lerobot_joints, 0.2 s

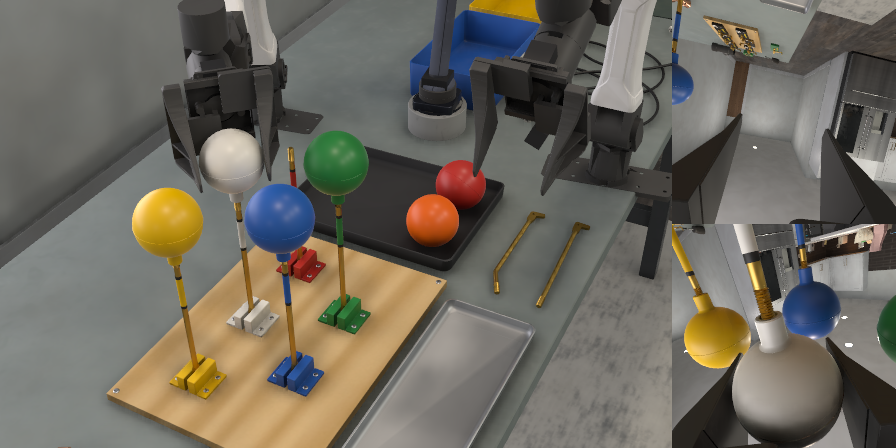R joints 20 15 102 -26 74 0, 584 -65 257, 82 57 -1, -57 82 1, 75. L joints 9 -6 101 19 91 1, 501 232 269, 91 -13 -40, 14 99 -1, 75. Camera 1339 393 842, -73 -32 -60, -37 93 -4
{"right_j1.pos": 19.5, "right_j2.pos": 15.2, "right_j3.pos": 101.6, "right_j4.pos": -26.4, "right_j5.pos": 74.5, "right_j6.pos": 0.2, "right_grip.pos": 100, "left_j1.pos": 8.8, "left_j2.pos": -6.4, "left_j3.pos": 101.3, "left_j4.pos": 18.6, "left_j5.pos": 90.6, "left_j6.pos": 1.0, "left_grip.pos": 100}

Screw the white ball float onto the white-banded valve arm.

{"right_j1.pos": 19.6, "right_j2.pos": 15.7, "right_j3.pos": 100.9, "right_j4.pos": -26.2, "right_j5.pos": 73.9, "right_j6.pos": 0.2, "right_grip.pos": 100, "left_j1.pos": 8.8, "left_j2.pos": -6.4, "left_j3.pos": 101.3, "left_j4.pos": 18.6, "left_j5.pos": 90.6, "left_j6.pos": 1.0, "left_grip.pos": 100}
